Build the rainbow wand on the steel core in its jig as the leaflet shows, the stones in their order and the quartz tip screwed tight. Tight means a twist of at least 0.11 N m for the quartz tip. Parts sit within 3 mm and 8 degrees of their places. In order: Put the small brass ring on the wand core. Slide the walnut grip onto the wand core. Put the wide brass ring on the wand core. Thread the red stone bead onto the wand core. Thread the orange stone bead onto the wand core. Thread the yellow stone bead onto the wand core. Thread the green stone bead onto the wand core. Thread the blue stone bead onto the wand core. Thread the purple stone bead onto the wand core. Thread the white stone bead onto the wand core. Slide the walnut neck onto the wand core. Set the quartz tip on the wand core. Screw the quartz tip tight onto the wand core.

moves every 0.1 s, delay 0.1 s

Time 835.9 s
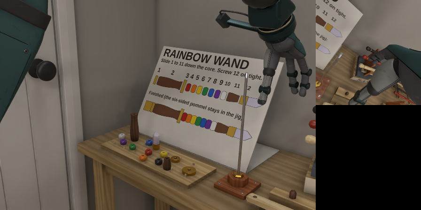C518 R563549416500600500581500559096t515488623i521606624m504606625e471488344

hold
R500498500
R500493500e500493500
R500487500e500486500
R500481500e500480500
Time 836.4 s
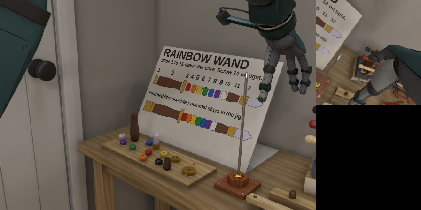C518 R563547416500600500581500559096t515488623i521606624m504606625e471487344

R500476500e500479500
R500473500e500478500
R500476500e500478500
R500477500e500478500
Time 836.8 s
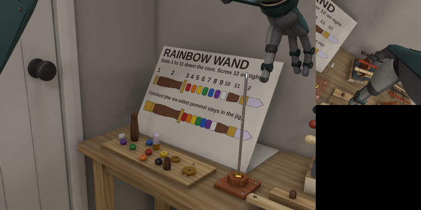C518 R563537416500600500581500559096t515488623i521606624m504606625e471478344

R500478500e500478500
R500478500e500478500
R500478500e500478500
R500479500e500478500
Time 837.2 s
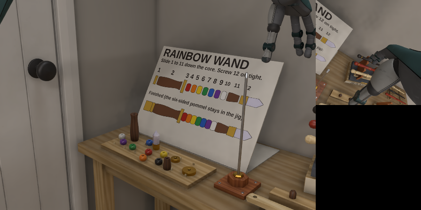C518 R563528416500600500581500559096t515488623i521606624m504606625e471469344

R500479500e500478500
R500479500e500478500
R500479500e500478500
R500478500e500478500
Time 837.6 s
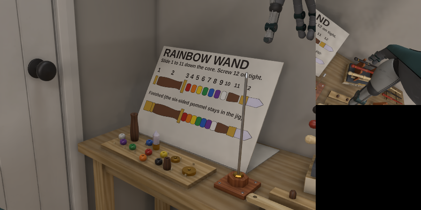C518 R563519416500600500581500559096t515488623i521606624m504606625e471460344

R500481500e500478500
R500486500e500481500
Re500489500
hold
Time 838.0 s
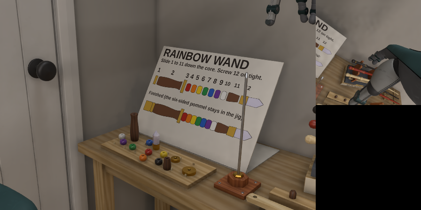C518 R563512416500600500581500559096t515488623i521606624m504606625e471451344

hold
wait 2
R500499500
Ri499500500m500496500
Ri497500500m500476497
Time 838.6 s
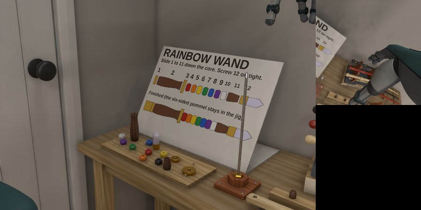C518 R563512416500600500581500559096t515488623i521606624m504606625e471450344

Ri496500500m501449480
Ri495500500m502445456
Rm502465456
Rm501487472
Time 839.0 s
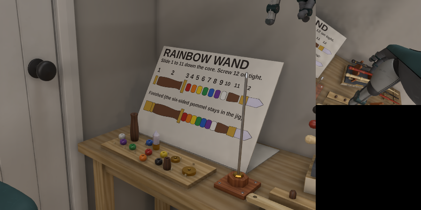C518 R563512416500600500581500559078t515488623i517605624m505557606e471450344

hold
Rm500498495
Rt500501501i500498501
R496505502500499500500t500511501i500483499
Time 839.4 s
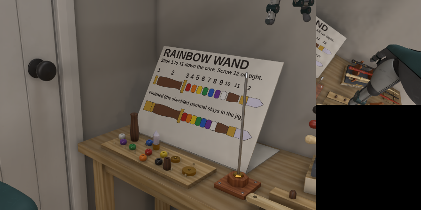C518 R563512416500600500581500559072t515488623i515605624m506544577e471450344

R490514507500497500500m500500499
R482525512499495499500t500513501i500487496
R475536517499493499500t500509500i501487483
R470542520499491499500t500505499i501489485
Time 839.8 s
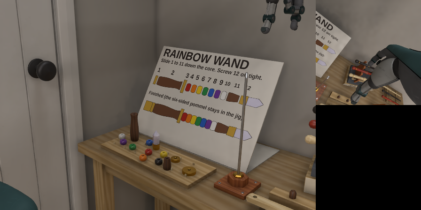C518 R559517419501600500578500562052t515498625i515588623m506543575e470450344

R469544521499491499500t500501497i501490488
R468544521499491499500t500505494
R468545522499491499500t501511486i501495499
R467545523499490499500t500511484i500496500
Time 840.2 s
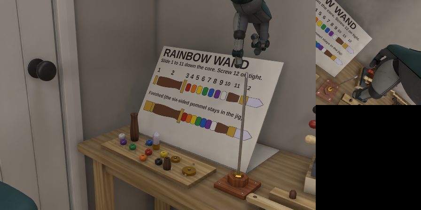C518 R547535427502600498570500572039t516505623i516575607m506543575e469451348

R467545522499490499500t500509487
R467545522499490499500t501508493
R468545522499490499500t499500501i500497499m500500499
R468545522500491499500t500504500i501493498m500500497
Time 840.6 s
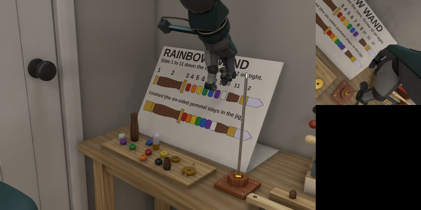C518 R534554436505600496559500581024t516518607i517571607m506543575e470454355

R468546521500491499500t500500499i500499500m501500500
R471544519500491499500t501505497i500498499m500500499
R475543517499492499500t501502499i499504501m500500502
R479540514500493499500
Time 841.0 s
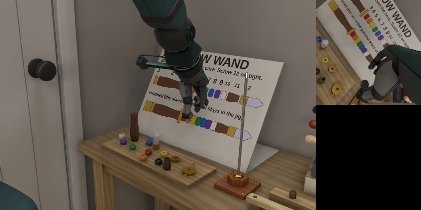C518 R521575445507600496546500589018t516522606i517568606m506543573e471463368

R482538512500494499500
R485535509500495499500
R488532508500496499500
R492524505
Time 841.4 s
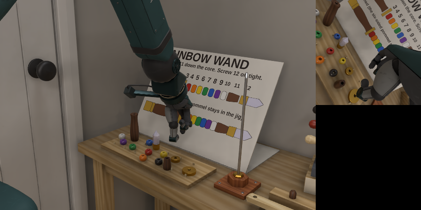C518 R515589449509599495540501592019t517523606i517570607m506543574e473469375

R495515503
R497507502
hold
R499500500500500500500
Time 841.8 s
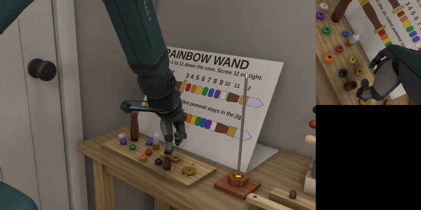C518 R512597451509599496538500593019t517523606i517571607m506543574e474474379

hold
hold
R501502500500496497500
R502506499499490492500
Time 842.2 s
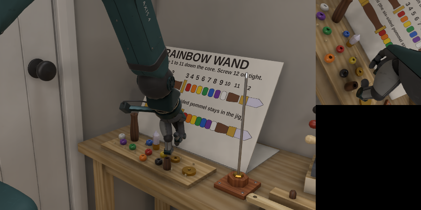C518 R512597451509599496538500593019t517523606i517571607m506543574e473474379

R502509498498486489500
R502509498497485488500
R502509499498485488500
R502509499498486487500
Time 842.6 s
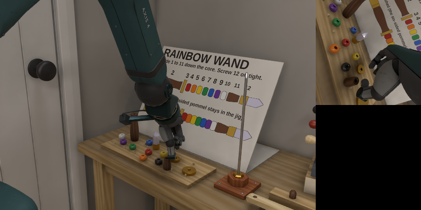C518 R514600450524597496521499598019t517523606i517571607m506543574e474475380

R502510499498488489500
R502511499498491492500
R501510500499494495500
R500509500
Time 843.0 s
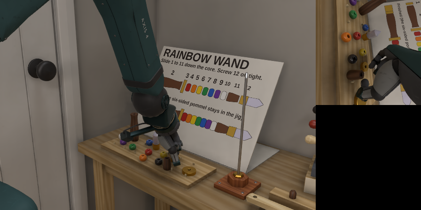C518 R515604450539592499504500600019t517523606i517571607m506543574e475478382

R500505500
Ri500501501
R501504502
R503504506i500502502
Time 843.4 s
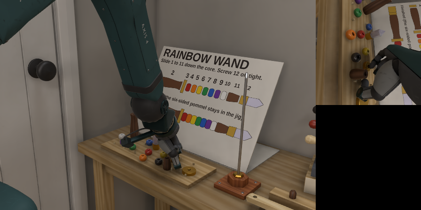C518 R515605450541591500502499600019t517523606i517570606m506543574e475480383

R505503509
R507503510i499504503
R507503509i499505503
R505504507i499505503
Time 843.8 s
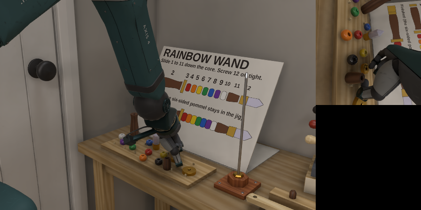C518 R516605454541591500501499600018t517523606i517569606m506543574e475481384

R504498507501502501500i500500499
R504494507502504503500
R504494506503508506500i500498499
R503496504505511509500
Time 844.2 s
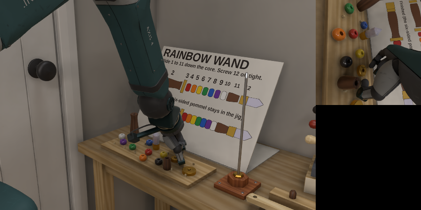C518 R518605457539592500504499600020t517523606i517572608m506543574e476483385

R503497503506514510500
R502497503506514510500
R502497502506513510500
R501497502506513510500
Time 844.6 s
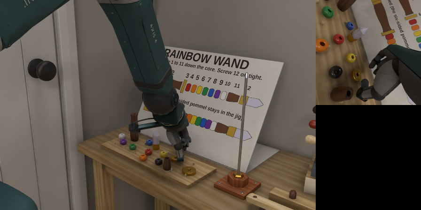C518 R519604458526597501522493597020t517522606i517571608m506543574e477483384

R500498502506513511500
R498499502506513511500
R498499501506513510500
R498499500506513510500
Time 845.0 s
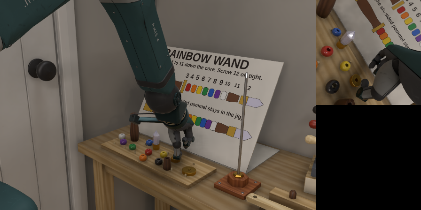C518 R518603459512599506542490590020t517522606i517571608m506543574e477483384

R498499500506513510500
R497500500506513510500
R497500500506513510500
R498500500506513510500
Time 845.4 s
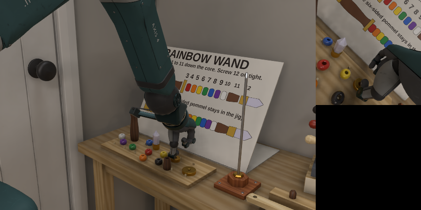C518 R517603460499599514560490580020t517522606i517571608m506543574e477482384

R498499500506513510500
R497500499506513510500
R497500499506513510500
R497500500506513510500
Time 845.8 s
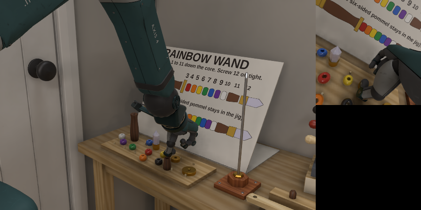C518 R515603460488596524575493566020t517522606i517571608m506543574e477482383

R498500500505511509500
R499500500504509507500
R499500500503505504500
hold
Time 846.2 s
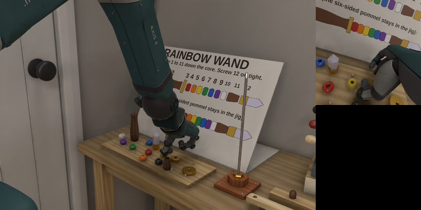C518 R514603460480592534585499553020t517522606i517571608m506543574e477482383

hold
R500500500499499500500
R501499500497495497500
R502499501494490493500
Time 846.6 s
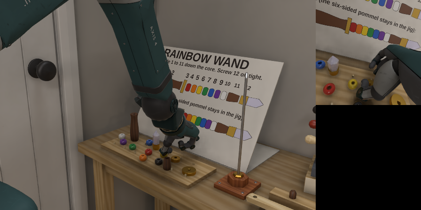C518 R514603460479592535586500552020t517522606i517571608m506543574e477482383

R503498502492487491500
R502498503492486491500
R501499502492486491500
R501499502492486491500
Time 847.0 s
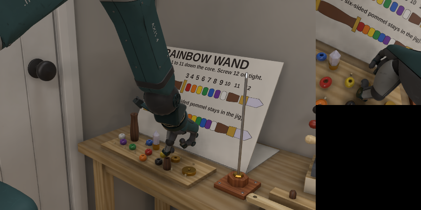C518 R515602461485596522576497565020t517522606i517571608m506543574e477482383

R501500502492486491500
R501500502493486491500
R501501502493486491500
R501501501492485491500
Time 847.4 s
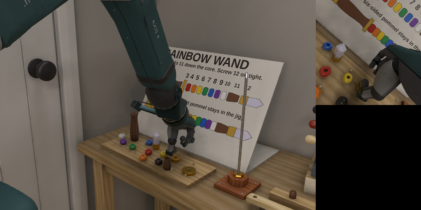C518 R516602461495599509560496580020t517522606i517571608m506543574e477482384

R500502501492485492500
R499504501493486492500
R500506501495490494500
R500508501497494497500
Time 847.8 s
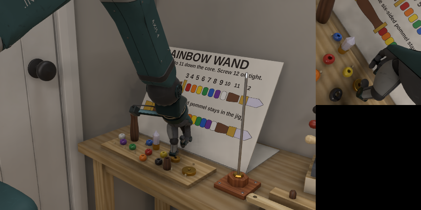C518 R516603461507600498541499591020t517522606i517571608m506543574e476484385

R500508500
R500506500
hold
R500503499
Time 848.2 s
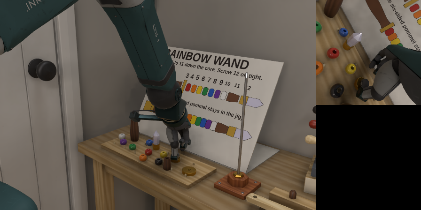C518 R517606461510599496537500593020t517522606i517571608m506543574e477485386

R502503496500501500500
R504503492t500500501
R505503489500502500500
R504503488t499499502
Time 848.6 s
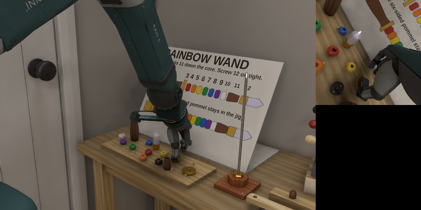C518 R517606460510599496537500593019t517524605i517571608m506543574e477485385

R504502488500502500500
R504502489500502500500t499497503
R504503490
R503502491500501500500t500496502
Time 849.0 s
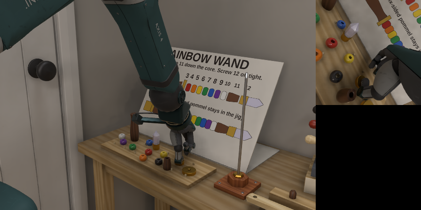C518 R519606455510599495539500592018t517525606i517571608m506543574e478483384

R500497491500501500500
R497491490
R494490486501501500500
R492493482t500501499
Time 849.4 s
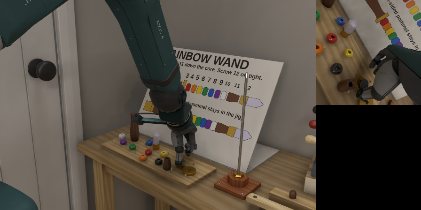C518 R519604452510599495540501591021t517521608i517571608m506543574e478481382

R493497485
R496498491
hold
hold
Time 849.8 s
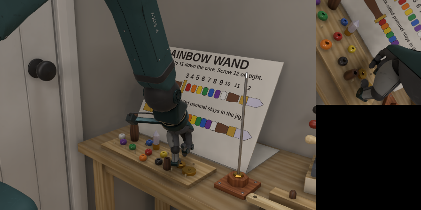C518 R517602446510599496541500591020t517522607i517571608m506543574e477476379

hold
R501509503
R503516506
R502516505
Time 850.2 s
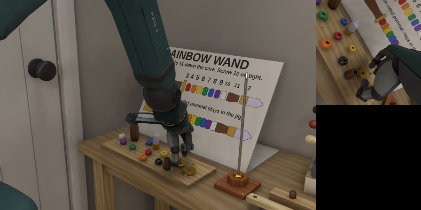C518 R517603446510599496541500591020t517522607i517571608m506543574e477477380

R501510502
R500504500
hold
hold
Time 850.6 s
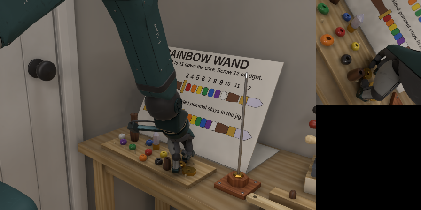C518 R517608447510599496541500591020t517522607i517571607m506543574e478481382

Rt501505500i501496501
hold
Ri500496501
Ri500495501
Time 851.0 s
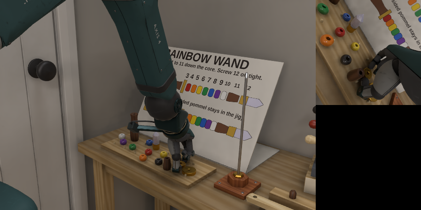C518 R517608448510599496541500591015t517526607i518568607m506543574e478481382

Rt500502500
Rt499497500i500495501
Ri500495500
Rt500501499i500499499m500500499
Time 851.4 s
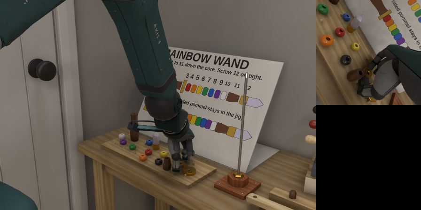C518 R517608448510599496541499591012t517526607i518564608m506543574e478481382

Rt500504499i500498499m500500497
hold
Rt500503499i500497499m500500497
Rt500503499m500500497
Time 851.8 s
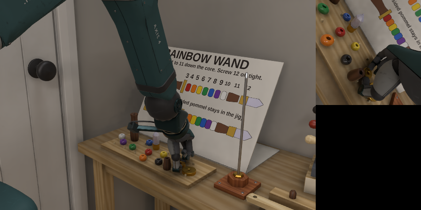C518 R517608448510599496541500591010t517528606i518563607m506543572e478481382

R500499499m500500497
R500494499m500500497
R501487499m500500497
R502479499
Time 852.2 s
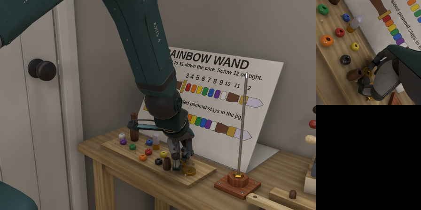C518 R517606447510599496541500591009t517529606i518563607m506543568e478480381

R506469497500501500500m500500497
R511458493500503500500
R515450490500504500500
R518447489500504500500
